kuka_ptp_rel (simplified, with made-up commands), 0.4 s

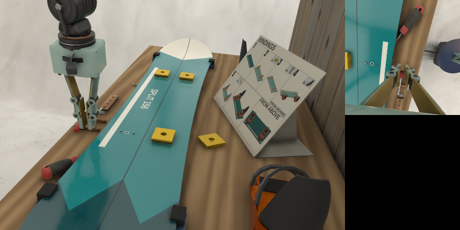R joints 95 36 106 11 38 77, 10 -740 28, 11 0 -99, -1 100 0, 12. Torso joints 20. Base. Camera -772 -1078 483, 88 10 -46, 14 -99 7

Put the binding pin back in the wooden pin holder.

PTP_REL {A1 0.17, A2 1.64, A3 0.43, A4 1.14, A5 -1.79, A6 -0.81}
GRIP(0.1)
